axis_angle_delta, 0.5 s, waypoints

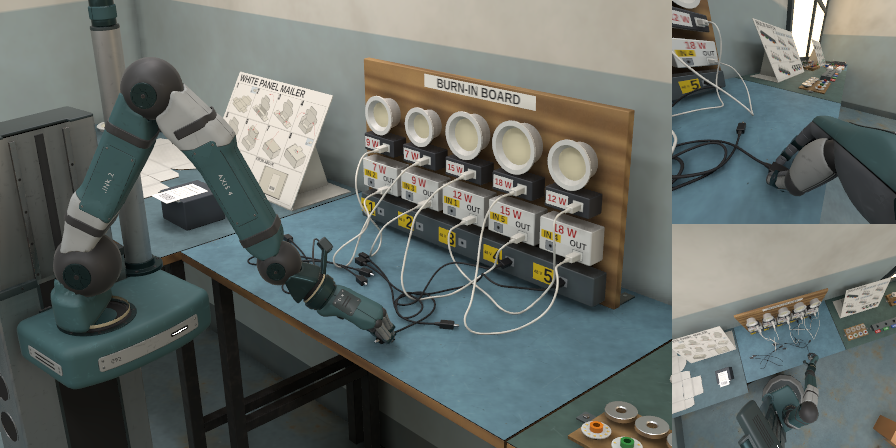R 430 348 15, -1 59 -81, 100 3 0, 5, tips 16 32 125, 16 59 126, 6 44 74. Base. Camera 1378 -687 802, -66 65 -38, 71 70 -5

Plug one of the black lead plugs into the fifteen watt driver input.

position: -0.2 -1.2 2.0; rotation: -0.19 0.07 -0.98 0.8; gripper: 0.0; thumb: 0.0 1.0 -0.3; index: 0.1 -1.0 -0.3; middle: 0.0 0.0 -0.5
base: 0.0 0.0 0.0
